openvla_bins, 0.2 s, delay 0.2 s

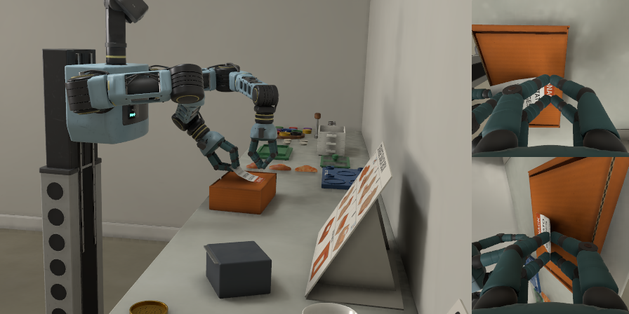R -7 29 1848, 71 71 -5, -67 68 30, 0, tips 18 -6 130, 19 6 130, -19 6 130, -19 -6 130. L 87 22 1856, -3 98 20, 97 7 -24, 0, tips 18 6 130, 19 -8 131, -19 -6 130, -19 7 130. Base. Camera 502, 2 -98 -19

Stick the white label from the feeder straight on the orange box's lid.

128 129 128 128 128 128 1 128 128 128 128 128 128 128 128 128 128 128 128 124 138 127 128 128 128 0 128 128 128 128 128 128 128 128 128 128 128 128 128 128 128
